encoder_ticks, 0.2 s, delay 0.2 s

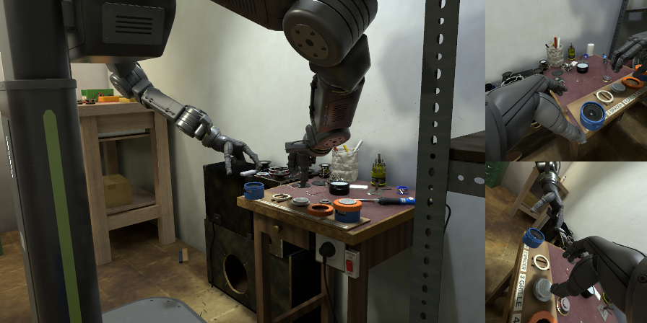R joints 34 62 -78 100 -48 16 92, 407 -169 642, 14 31 -94, 40 85 34, 52, tips 12 8 104, 20 72 105, 5 72 105, -9 34 55, -18 32 50. L joints 39 44 -95 109 -13 -32 119, 383 20 636, -5 -61 -79, -99 13 -4, 80, tips 12 7 104, 20 -86 105, 5 -86 106, -9 -34 55, -18 -33 50. Torso joints 621. Base. Camera -233 -819 858, 58 79 -19, 80 -60 -4
2431,2749,1162,3189,1504,2233,3095,52,12,8,104,20,72,105,5,72,105,-9,34,55,-18,32,50,2497,2547,970,3294,1899,1684,3401,80,12,7,104,20,-86,105,5,-86,106,-9,-34,55,-18,-33,50,621,0,0,2048

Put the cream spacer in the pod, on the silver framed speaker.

2852,2610,630,3199,1290,2052,3495,50,13,8,104,20,70,105,5,71,105,-9,33,55,-17,33,51,2094,2445,1408,3118,1514,1989,3660,80,12,6,105,20,-86,105,5,-85,105,-9,-34,55,-18,-33,50,621,0,0,2048
